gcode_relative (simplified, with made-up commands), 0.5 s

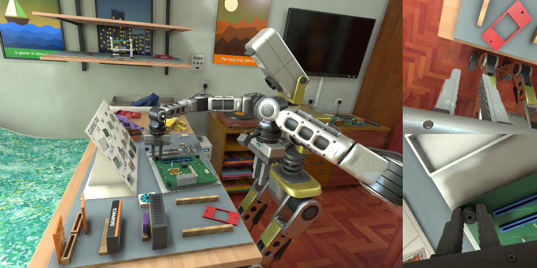R 557 -152 50, 0 0 -100, -100 6 0, 18. L 288 299 207, 0 0 -100, 6 -100 0, 26. Base. Camera 614 822 558, -24 -90 -36, -97 23 8

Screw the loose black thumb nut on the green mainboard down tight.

T1 G91 G1 X0.1 Y-0.3 Z0.1 A0.1 B0.0 C-50.6 S0.0
T2 G91 G1 X0.0 Y0.0 Z0.0 A0.0 B0.0 C0.0 S25.4
